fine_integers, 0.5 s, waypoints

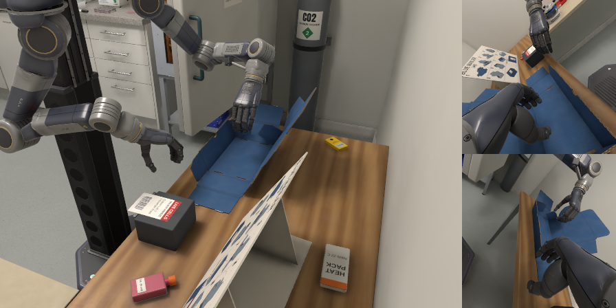R 312 -127 893, 16 2 -99, 45 89 9, 53, tips 15 13 124, 21 81 126, 4 81 125, -12 81 122, -27 83 109. L 455 130 922, 0 0 -100, 2 100 0, 52, tips 15 -13 124, 21 -80 125, 4 -80 125, -12 -81 122, -28 -83 109. Base. Camera 841 -853 1507, -33 76 -56, 92 39 -1
31168,-12677,89326,6953,29017,819,5280,1505,1279,12412,2122,8066,12553,416,8052,12482,-1220,8112,12175,-2735,8252,10878,45519,13005,92163,-336,-31376,44,5189,1531,-1313,12423,2055,-7996,12545,432,-8008,12542,-1248,-8091,12195,-2757,-8294,10907,0,0,0

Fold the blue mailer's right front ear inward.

32133,-12194,86274,6609,29120,833,5256,1511,1290,12413,2115,8014,12522,418,8066,12483,-1215,8057,12172,-2730,8271,10875,45256,13812,84961,-113,-31433,13,5226,1542,-1284,12425,2052,-8012,12546,431,-8023,12545,-1251,-8074,12193,-2756,-8298,10905,12,-12,1
